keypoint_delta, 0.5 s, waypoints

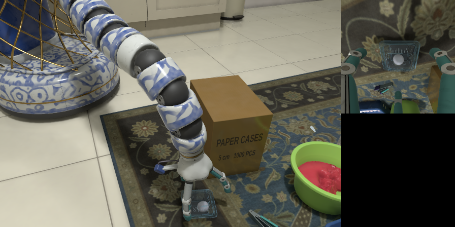R 78 615 489, 17 98 -2, 45 -6 89, 138, tips 0 -77 147, 67 39 147, -67 39 147. Camera 693, 0 58 82, 100 0 0

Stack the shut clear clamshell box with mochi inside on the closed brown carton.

R500544501502499505498499496t500502500i498499500m501500500
